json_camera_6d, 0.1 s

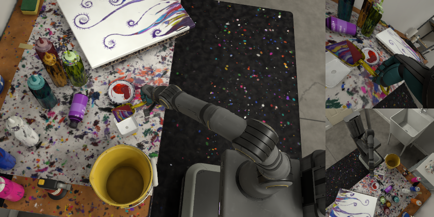R -64 -27 1131, -15 48 87, -49 -80 35, 6, tips 12 28 104, 17 47 105, 3 47 105. Camera 1116, 6 -41 -91
{"arm": {"position": [-0.064, -0.027, 1.131], "rotation": [-0.860, 0.366, -0.355, -0.486, -0.800, 0.353], "gripper": 0.006, "thumb": [0.012, 0.028, 0.104], "index": [0.017, 0.047, 0.105], "middle": [0.003, 0.047, 0.105]}}

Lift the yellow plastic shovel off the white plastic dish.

{"arm": {"position": [-0.061, 0.002, 1.133], "rotation": [-0.851, 0.388, -0.354, -0.504, -0.793, 0.342], "gripper": 0.000, "thumb": [0.014, 0.043, 0.100], "index": [0.017, 0.037, 0.102], "middle": [0.003, 0.043, 0.103]}}
